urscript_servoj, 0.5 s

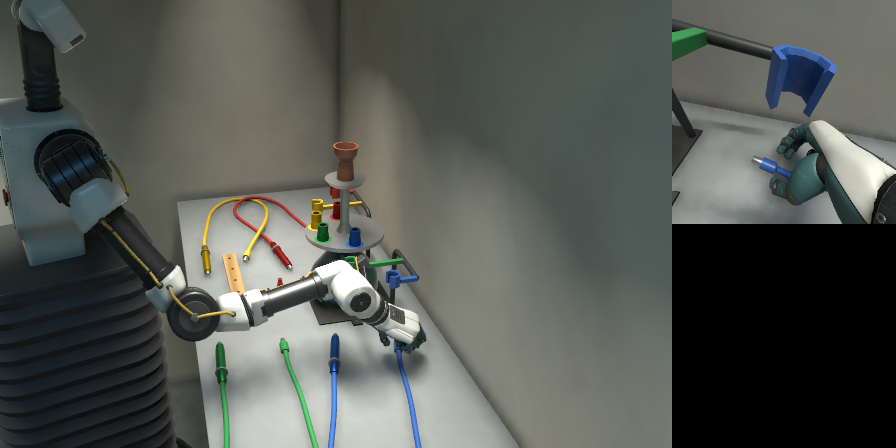R joints 26 27 74 27 -57 30, 591 -426 40, 18 31 -93, 86 -50 0, 34, tips 15 22 124, 24 72 126, 7 71 125, -10 41 66, -21 39 59. Torso joints 330. Base. Camera -134 -1400 922, 45 78 -44, 87 -50 1
servoj([0.4495, 0.4722, 1.2986, 0.4720, -1.0010, 0.5199])
rq_move(164)
set_thumb([0.015, 0.022, 0.124])
set_index([0.024, 0.072, 0.126])
set_middle([0.007, 0.071, 0.125])
set_ring([-0.010, 0.041, 0.066])
set_little([-0.021, 0.039, 0.059])
set_torso([0.330])
set_base([0.000, 0.000, 0.0000])

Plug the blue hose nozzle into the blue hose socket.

servoj([0.4752, 0.4213, 1.2013, 0.4250, -0.9322, 0.4972])
set_middle([0.007, 0.072, 0.125])
set_base([0.000, 0.000, -0.0002])
